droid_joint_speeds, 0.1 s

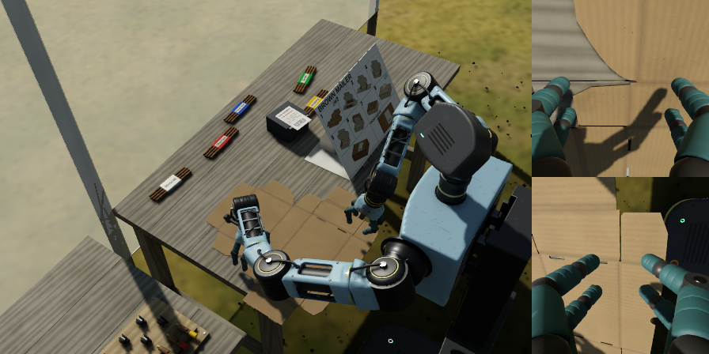R joints 87 43 -123 137 47 -72 -74, 316 -129 72, 24 -1 -97, -97 2 -24, 40, tips 19 -28 131, 19 28 132, -19 28 131, -19 -28 131. L joints 69 21 -90 62 75 -75 132, 554 127 34, 0 0 -100, -2 -100 0, 99, tips 19 58 131, 19 -58 131, -19 -58 131, -19 58 131. Torso joints 729. Base. Camera -124 867 1495, 42 -52 -75, -81 -58 -6

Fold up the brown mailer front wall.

[-0.48, -0.99, 0.07, -0.15, -0.38, -0.65, 0.80, 0.64, 0.000, 0.000, 0.000, 0.000, 0.000, 0.000, 0.000, 0.000, 0.000, 0.000, 0.000, 0.000, -0.04, -0.07, 0.00, -0.10, -0.02, 0.04, -0.02, 0.10, 0.000, 0.000, 0.000, 0.000, 0.000, 0.000, 0.000, 0.000, 0.000, 0.000, 0.000, 0.000, 0.000, 0.000, 0.000, 0.00]
